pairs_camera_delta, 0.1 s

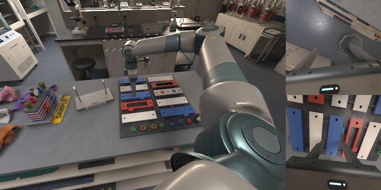R -60 -29 782, 0 74 68, 16 67 -73, 73. L -503 213 57, 1 74 67, 73 -47 50, 128. Base. Head -43 42. Camera 577, 0 -74 -68

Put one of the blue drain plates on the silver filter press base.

R: position x=+1 y=+9 z=+9 rotation rx=+0.0 ry=+0.4 rz=+0.3 | L: position x=+0 y=+0 z=+0 | base forward=+0 left=+0 turn_left=+0.0 | head pan=+0.1 tilt=+0.0
